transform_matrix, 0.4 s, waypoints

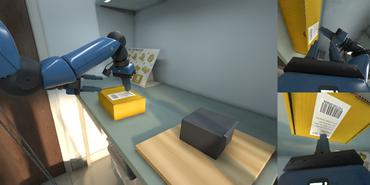R 577 -23 98, 29 17 -94, -50 86 0, 0. L 441 -20 137, 97 -16 -18, 18 0 98, 39. Base. Camera 298 -582 298, 49 80 -34, 86 -52 1
right matrix: -0.812 -0.504 0.293 0.577 -0.474 0.864 0.171 -0.023 -0.340 0.000 -0.941 0.098; gripper: 0.000
left matrix: 0.161 0.179 0.970 0.441 0.986 0.001 -0.164 -0.020 -0.031 0.984 -0.177 0.137; gripper: 0.039
base: 0.000 0.000 0.000

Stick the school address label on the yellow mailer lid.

right matrix: -0.810 -0.506 0.295 0.550 -0.476 0.862 0.173 -0.024 -0.342 0.000 -0.940 0.083
left matrix: 0.162 0.161 0.973 0.426 0.986 0.004 -0.165 0.041 -0.031 0.987 -0.158 0.173; gripper: 0.060
